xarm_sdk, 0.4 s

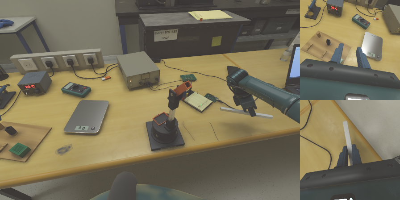R 473 -539 855, -24 -57 -79, -92 39 0, 12. L 463 441 996, 81 -2 -58, -2 -100 1, 37. Base. Head -9 43. Camera 111 -12 1340, 72 -11 -68, -15 -99 0
right.set_servo_cartesian([472.9, -539.3, 854.7, -179.7, -37.8, -113.0])
right.set_gripper_position(93)
left.set_servo_cartesian([463.3, 441.5, 995.8, 178.6, -54.4, 0.2])
left.set_gripper_position(284)
base.move(0.0, 0.0, 0.0)
head.move(-8.6, 43.1)

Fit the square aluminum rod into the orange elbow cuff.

right.set_servo_cartesian([474.4, -536.7, 858.3, -179.8, -37.8, -113.0])
right.set_gripper_position(0)
left.set_servo_cartesian([463.4, 441.5, 995.7, 178.6, -54.4, 0.2])
base.move(-0.2, 0.2, 0.0)
head.move(-8.5, 43.1)
